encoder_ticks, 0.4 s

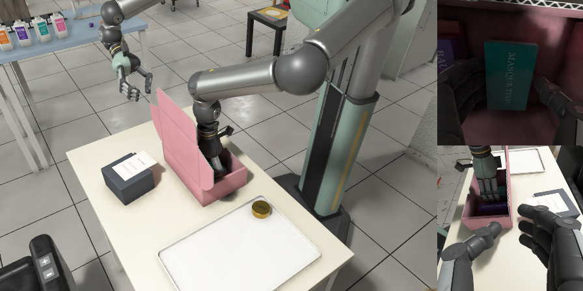R joints 81 15 -110 29 -58 74 104, 651 -80 220, -22 84 -50, 97 25 0, 21, tips 0 -21 145, 23 19 146, 0 19 146, -23 19 146. L joints 78 29 -110 89 -64 -11 74, 509 164 44, 1 0 -100, -25 97 0, 64, tips 0 42 145, 23 -40 146, 0 -40 146, -23 -40 147. Torso joints 847. Base. Camera 735 883 805, -26 -71 -66, -94 34 0
2967,2216,794,2381,1393,2893,3235,21,0,-21,145,23,19,146,0,19,146,-23,19,146,2931,2383,800,3058,1322,1925,2885,64,0,42,145,23,-40,146,0,-40,146,-23,-40,147,847,0,0,2048

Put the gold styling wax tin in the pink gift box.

2969,2218,798,2386,1386,2888,3232,22,0,-20,144,23,19,147,0,19,147,-23,19,147,2989,2415,801,3130,1285,1949,2936,69,0,44,145,23,-42,146,0,-43,146,-23,-42,147,845,0,0,2048
